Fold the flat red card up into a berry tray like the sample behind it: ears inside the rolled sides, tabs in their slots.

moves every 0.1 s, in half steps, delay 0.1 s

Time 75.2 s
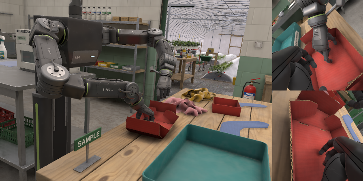C514 R515599482500600499590500544043t512501600i513578600m505537562r492534555l482533550e431543435 L533573505501600503524497597035t512496596i513432593m505464562r492467554l482467548e528501593

Lt501515507i499482512l500500501
Rt499501501 Li500486505l500500501
Lt500505500i501493500r500499501l500500501
Ll501501502
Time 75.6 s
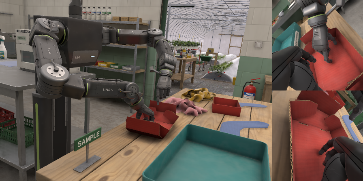C514 R515599482500600499590500544043t512501600i513577600m505537562r492534555l482533550e431543435 L533573505501600503524496597060t513510603i513411604m505464562r492466555l482467549e528501593

hold
Ri500500501 Lm500500502
Li502500500m499498513
Li505500500m499488531
Li506500500m499462539
Li505499500m501450529
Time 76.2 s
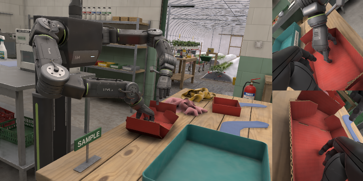C514 R515598483500600499590500544043t512501600i512577601m505537562r492534555l482533550e431543435 L533573505501600503524496597062t513510603i516412604m504459584r492466556l483468550e528501593

Lm501459512
Lm501478501
hold
hold
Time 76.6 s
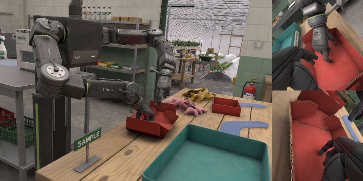C514 R515598483500600499590500544043t512501600i512577601m505537562r492534555l482533550e431543435 L533573505501600503524496597081t513510603i520410604m505412605r492466556l483468550e528501593

hold
hold
L516498531494510502500t500491501i500508501m500506500
L531494560488520505500
L545490587484528505500t500492501i500507501e487540589
